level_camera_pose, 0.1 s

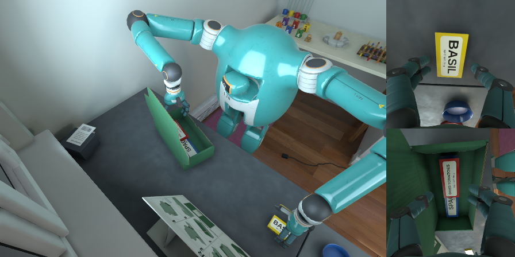R -77 699 663, -1 100 -1, 86 1 52, 68, tips 0 -43 146, 12 42 147, -12 42 147. L 344 814 198, 0 100 -1, 67 1 75, 78, tips 0 48 145, 12 -47 147, -12 -47 146. Base. Camera 838, 0 77 64, 100 -1 0
R481675416499600499586501552068t500500500i500500500m500500500 L586703300500600499567501575078t500500500i500500500m500500500 B500500500

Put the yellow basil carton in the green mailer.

R481675416499600499586501552069m500501500 L586704300500600499567501575078
